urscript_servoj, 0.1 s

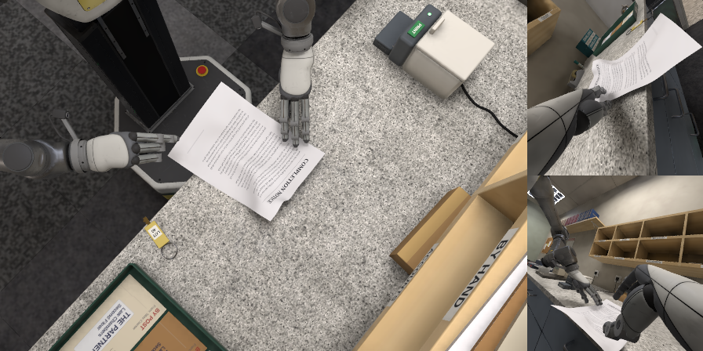R joints -37 53 -15 139 134 -14 -84, 285 -164 103, 35 69 -63, 64 32 70, 28, tips 14 20 134, 17 81 135, 6 47 80, -11 44 71. L joints 58 54 -119 126 -16 -51 80, 411 117 5, 17 10 -98, -58 81 -2, 41, tips 30 -102 104, 29 -155 104, 5 -165 110, -19 -156 106. Torso joints 850. Camera 623 -233 953, -15 17 -97, 75 66 -1
servoj([-0.6394, 0.9294, -0.2616, 2.4300, 2.3300, -0.2357, -1.4630]) # right
rq_move(187) # right
set_thumb([0.014, 0.020, 0.134]) # right
set_index([0.017, 0.081, 0.135]) # right
set_middle([0.006, 0.047, 0.080]) # right
set_ring([-0.011, 0.044, 0.071]) # right
servoj([1.0092, 0.9353, -2.0697, 2.2059, -0.2856, -0.8892, 1.3969]) # left
rq_move(153) # left
set_thumb([0.030, -0.102, 0.104]) # left
set_index([0.029, -0.155, 0.104]) # left
set_middle([0.005, -0.165, 0.110]) # left
set_ring([-0.019, -0.156, 0.106]) # left
set_torso([0.850])

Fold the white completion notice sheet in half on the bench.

servoj([-0.6413, 0.9298, -0.2627, 2.4324, 2.3287, -0.2340, -1.4634]) # right
set_thumb([0.013, 0.020, 0.134]) # right
set_index([0.016, 0.081, 0.136]) # right
set_middle([0.006, 0.047, 0.081]) # right
servoj([1.0540, 0.9535, -2.0842, 2.2067, -0.2906, -0.7978, 1.3535]) # left
rq_move(157) # left
set_thumb([0.031, -0.104, 0.102]) # left
set_middle([0.005, -0.166, 0.110]) # left
